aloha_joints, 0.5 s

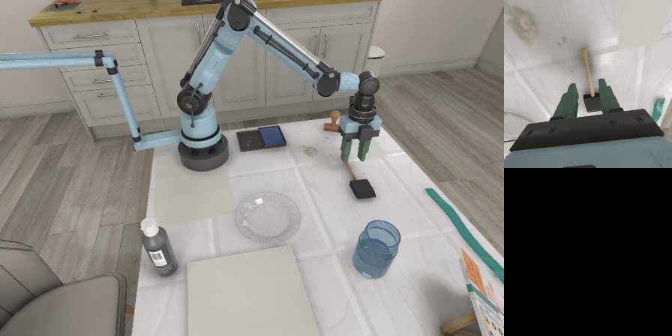R joints -62 35 125 -5 88 73, 228 390 58, 9 -1 -100, 20 98 0, 39. Camera 740 -76 590, -71 23 -67, 33 95 -3
[-1.081, 0.604, 2.186, -0.083, 1.543, 1.279, 0.42]

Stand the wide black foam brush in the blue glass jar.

[-1.083, 0.668, 2.256, -0.084, 1.544, 1.281, 0.42]
